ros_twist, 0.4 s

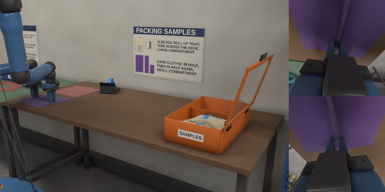R 397 -75 14, 0 0 -100, 100 0 0, 18. L 400 109 13, 1 0 -100, -100 -1 -1, 18. Base. Camera -803 -1603 560, 80 53 -27, 55 -83 0

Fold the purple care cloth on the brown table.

right_twist: {linear: {x: 0.000, y: 0.000, z: 0.000}, angular: {x: 0.00, y: -0.01, z: 0.00}}
right_gripper: {position: 0.011}
left_twist: {linear: {x: 0.001, y: -0.001, z: 0.000}, angular: {x: 0.00, y: 0.00, z: 0.00}}
left_gripper: {position: 0.011}
cmd_vel: {linear: {x: 0.000, y: 0.000}, angular: {z: 0.000}}
